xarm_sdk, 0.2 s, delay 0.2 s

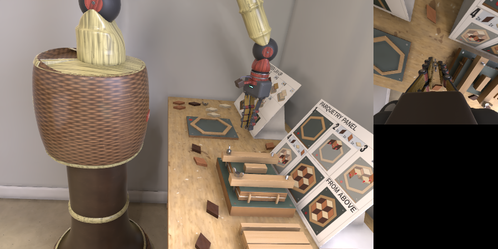R 586 -4 137, 0 1 -100, 47 -88 0, 13. Base. Camera 326 -933 556, 3 90 -43, 99 2 10
arm.set_servo_cartesian([586.1, -3.7, 136.8, -179.8, -0.4, 28.1])
arm.set_gripper_position(84)
base.move(0.0, 0.0, 0.0)

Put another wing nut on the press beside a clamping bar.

arm.set_servo_cartesian([631.6, -91.3, 150.7, -180.2, -0.6, 14.7])
arm.set_gripper_position(0)
base.move(0.0, 0.1, 0.0)
